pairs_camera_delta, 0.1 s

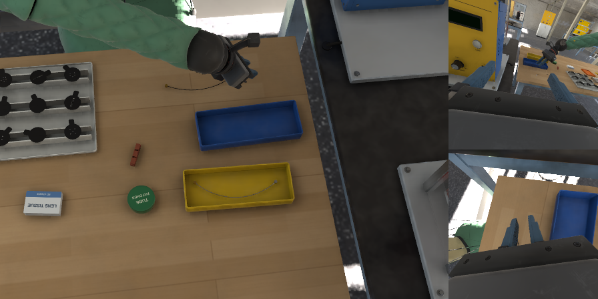R 55 -186 1415, 47 5 88, 51 80 -32, 22. L 185 -639 1432, 9 96 -28, -99 6 -14, 110. Camera 1297, 7 -40 -91

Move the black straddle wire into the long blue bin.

R: position x=-8 y=-22 z=+24 rotation rx=+0.2 ry=-1.2 rz=-1.6 grip=+1 | L: position x=+0 y=+0 z=+0 rotation rx=-0.1 ry=+0.0 rz=+0.0
